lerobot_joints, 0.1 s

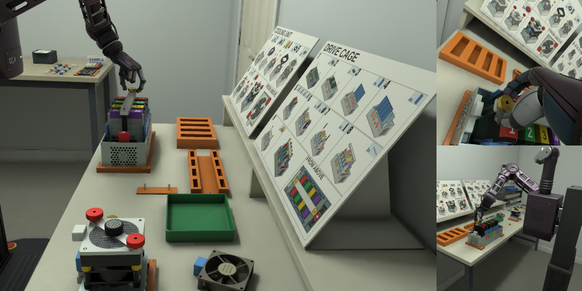R joints 124 5 -127 116 76 -69 130, 454 20 177, 0 0 -100, 95 -32 0, 34, tips 13 16 104, 20 63 106, 5 63 105, -9 34 49, -18 34 44. Torso joints 649. Base. Camera 585 -1165 458, 12 92 -37, 99 -11 6
{"j1.pos": 123.8, "j2.pos": 4.6, "j3.pos": -126.7, "j4.pos": 116.2, "j5.pos": 75.7, "j6.pos": -68.6, "j7.pos": 130.4, "grip.pos": 42, "thumb_x.pos": 12.9, "thumb_y.pos": 16.3, "thumb_z.pos": 104.3, "index_x.pos": 20.0, "index_y.pos": 63.1, "index_z.pos": 105.7, "middle_x.pos": 5.0, "middle_y.pos": 63.1, "middle_z.pos": 105.4, "ring_x.pos": -8.7, "ring_y.pos": 34.0, "ring_z.pos": 49.0, "little_x.pos": -18.0, "little_y.pos": 33.9, "little_z.pos": 44.1, "t1.pos": 648.7, "forward.pos": 0.0, "left.pos": 0.0, "turn_left.pos": 0.0}

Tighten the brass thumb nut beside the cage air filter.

{"j1.pos": 120.9, "j2.pos": 15.6, "j3.pos": -125.3, "j4.pos": 122.2, "j5.pos": 60.6, "j6.pos": -58.2, "j7.pos": 108.8, "grip.pos": 44, "thumb_x.pos": 12.7, "thumb_y.pos": 14.8, "thumb_z.pos": 104.3, "index_x.pos": 19.6, "index_y.pos": 63.4, "index_z.pos": 105.7, "middle_x.pos": 5.0, "middle_y.pos": 63.1, "middle_z.pos": 105.4, "ring_x.pos": -8.8, "ring_y.pos": 34.5, "ring_z.pos": 51.8, "little_x.pos": -18.1, "little_y.pos": 32.8, "little_z.pos": 47.7, "t1.pos": 649.2, "forward.pos": 0.0, "left.pos": -0.1, "turn_left.pos": 0.0}
